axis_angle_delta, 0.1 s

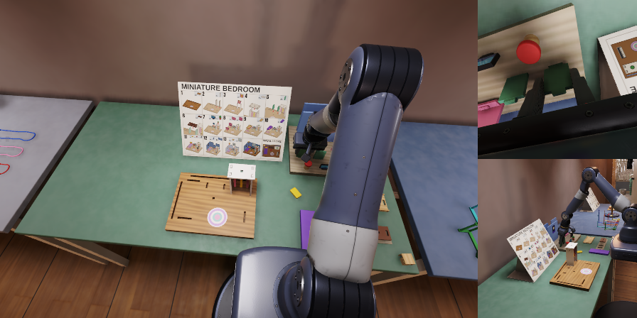R 572 -45 65, 25 0 -97, 0 100 0, 39. Base. Head 5 55. Camera 13 160 787, 57 5 -82, 10 -100 0

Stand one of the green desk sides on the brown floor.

position: 0.0 0.0 1.7; rotation: 0.87 -0.45 0.19 0.1; gripper: 0.1
base: 0.0 0.0 0.0
